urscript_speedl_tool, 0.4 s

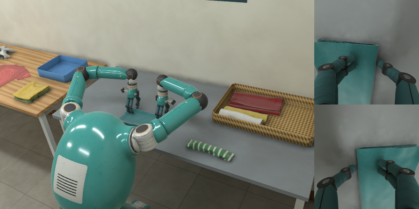R -73 1124 1512, -8 99 -12, -50 -14 -86, 50, tips 0 -34 145, 12 33 147, -12 33 147. L -254 1124 1619, -6 99 -11, 49 13 86, 50, tips 0 34 146, 12 -33 147, -12 -33 147. Base. Camera 1153, -5 56 82, 100 10 0

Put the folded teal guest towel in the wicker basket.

speedl(in_tool([0.000, -0.001, 0.009, 0.00, 0.00, 0.00]), a=5) # right
rq_move(153) # right
set_thumb([0.000, 0.000, 0.000]) # right
set_index([0.000, -0.003, 0.000]) # right
set_middle([0.000, -0.003, 0.000]) # right
speedl(in_tool([-0.001, 0.001, 0.008, 0.00, 0.00, 0.00]), a=5) # left
rq_move(159) # left
set_thumb([0.000, -0.006, 0.000]) # left
set_index([0.000, 0.008, 0.000]) # left
set_middle([0.000, 0.009, 0.000]) # left
set_base([0.000, 0.000, 0.000])
